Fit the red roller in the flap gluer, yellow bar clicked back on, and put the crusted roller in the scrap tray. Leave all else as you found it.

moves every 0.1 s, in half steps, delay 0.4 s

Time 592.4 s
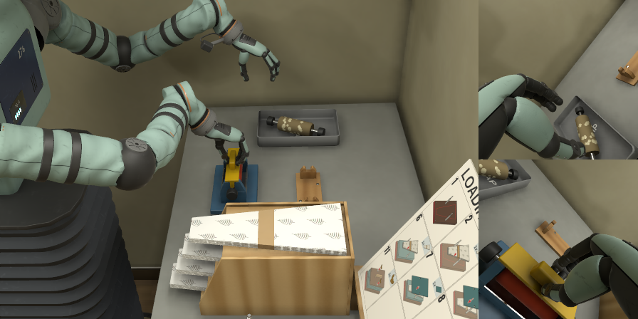C537 R484706518503600500600497495010t512528604i517550605m503551605e443649446 L502679565511599497403511520054t512494605i517427606m503427605e412671590

R499432496t500490500i500511500m500510500e515472492
R498416488t501485500i500514500m500514500e520464485
R495408479t501483500i500516500m500516500e521462477
R494414473
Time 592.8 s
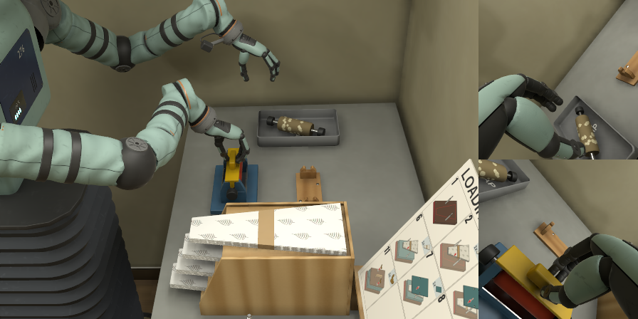C537 R484703518503600500600497495015t512525605i517552606m503553605e444648446 L502680565511599497403511520054t512494605i517427606m503427605e412671590

R496428471t500493500
R497450477
R496468485
R497484492
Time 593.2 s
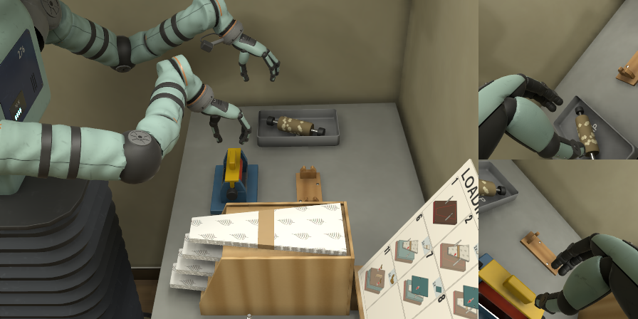C537 R484687515503600500600497495043t513512605i517567606m503567606e448641442 L502680565511599497403511520054t512494605i517427606m503427605e412671590

hold
hold
hold
hold
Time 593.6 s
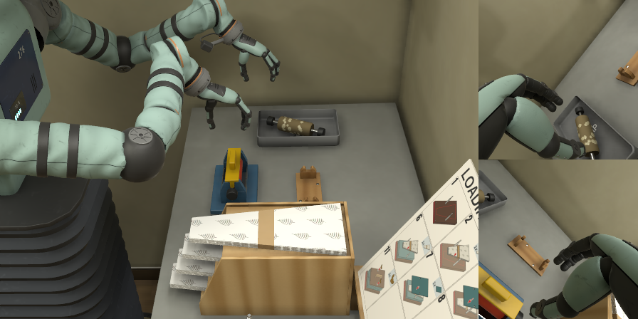C537 R484675511503600500600497495056t513505605i517573606m503573605e450637437 L502680565511599497403511520054t512494605i517427606m503427605e412671590

hold
hold
hold
hold
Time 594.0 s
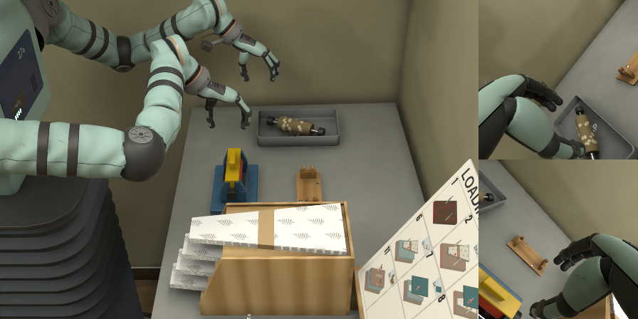C537 R484675511503600500600497495056t513504605i517573606m503573605e450637437 L502680565511599497403511520054t512494605i517427606m503427605e412671590

hold
hold
hold
hold
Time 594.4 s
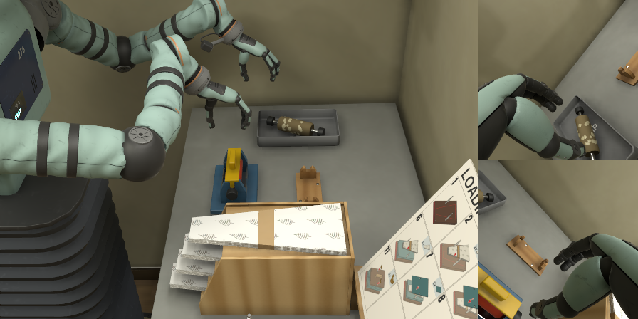C537 R484675511503600500600497495056t513504605i517573606m503573605e450637437 L502680565511599497403511520054t512494605i517427606m503427605e412671590

done
